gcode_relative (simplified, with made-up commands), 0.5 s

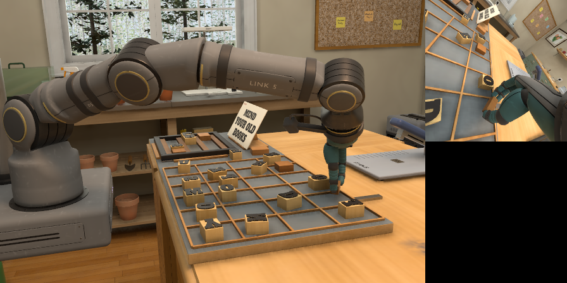R 589 -187 47, 0 -1 -100, 58 82 -1, 29, tips 13 18 104, 18 60 105, 4 60 105. Base. Camera 224 -803 297, 21 95 -23, 97 -23 -4

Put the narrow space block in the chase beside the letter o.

G91 G1 X-10.5 Y28.9 Z35.4 A-0.2 B0.1 C-3.5 S14.4
